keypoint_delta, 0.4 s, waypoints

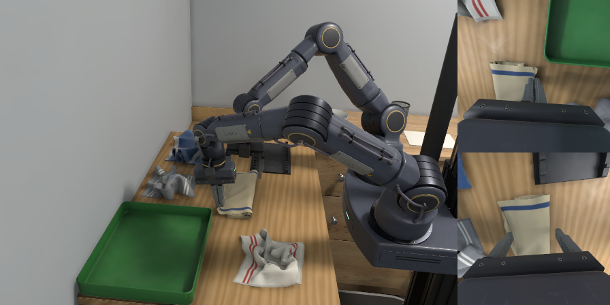R 64 658 1147, 0 100 0, 99 0 -13, 90. L -11 677 1008, 14 99 -2, -98 14 14, 2. Base. Camera 706, 1 46 89, 100 -2 0

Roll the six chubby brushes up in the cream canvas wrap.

R500514500 L500500500504499499496501501 B500500500
